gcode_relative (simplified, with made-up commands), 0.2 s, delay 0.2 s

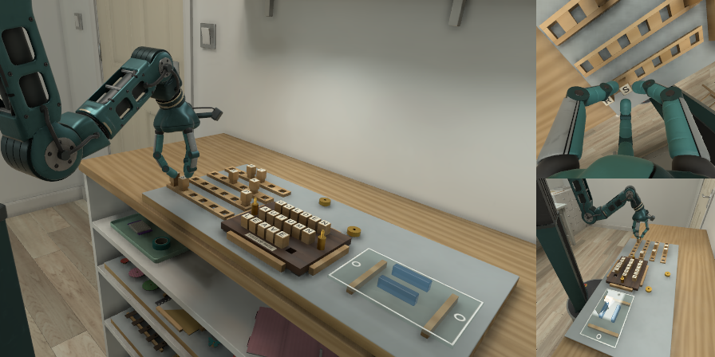R 395 -145 77, -10 -14 -98, -99 12 9, 24, tips 0 -21 153, 18 10 152, -18 10 153. Base. Camera -396 -437 402, 92 11 -37, 14 -99 6

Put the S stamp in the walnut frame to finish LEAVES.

G91 G1 X-0.2 Y0.3 Z-4.0 A0.0 B0.0 C0.0 S24.8
